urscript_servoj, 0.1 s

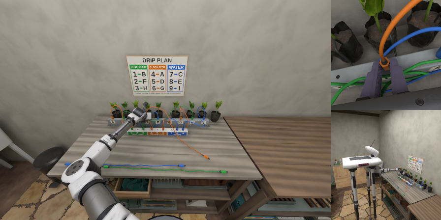R joints -60 78 86 87 -55 -52 -33, 944 152 894, 72 -2 -69, -2 -100 1, 15. Torso joints 626. Base. Head 0 34. Camera 256 0 1436, 83 0 -56, 0 -100 0
servoj([-1.0454, 1.3594, 1.5009, 1.5208, -0.9662, -0.9077, -0.5680])
rq_move(221)
set_torso([0.626])
set_base([0.000, 0.000, 0.0000])
set_head([0.0015, 0.6005])

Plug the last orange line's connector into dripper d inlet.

servoj([-1.0370, 1.3491, 1.5110, 1.5025, -0.9702, -0.9072, -0.5608])
rq_move(255)
set_base([0.000, 0.000, -0.0003])
set_head([0.0034, 0.6021])
